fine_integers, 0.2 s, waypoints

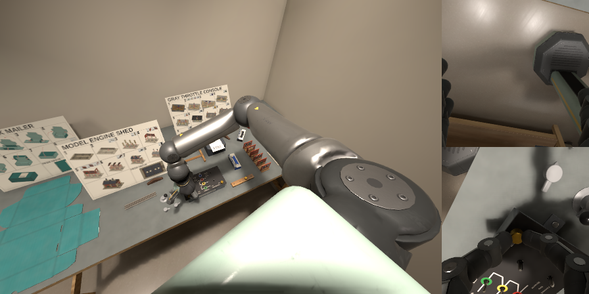R 442 -83 59, 0 -1 -100, 87 50 0, 9, tips 0 -12 144, 23 89 140, 0 14 146, -23 87 141. L 317 484 383, 0 0 -100, 0 -100 0, 126, tips 0 76 145, 23 -74 147, 0 -74 147, -23 -74 147. Base. Head -34 49. Camera 119 -43 741, 54 -37 -75, -57 -82 0
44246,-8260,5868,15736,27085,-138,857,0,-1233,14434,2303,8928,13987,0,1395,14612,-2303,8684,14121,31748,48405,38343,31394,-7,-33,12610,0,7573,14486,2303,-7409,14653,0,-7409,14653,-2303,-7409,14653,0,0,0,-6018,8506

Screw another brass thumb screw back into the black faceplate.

44293,-8255,5800,9887,29713,-125,988,0,-1324,14430,2303,8922,14001,0,1454,14604,-2303,8581,14231,31755,48415,38340,31401,-7,-32,12610,0,7573,14487,2303,-7409,14653,0,-7409,14653,-2303,-7410,14653,5,-3,-1,-6016,8507
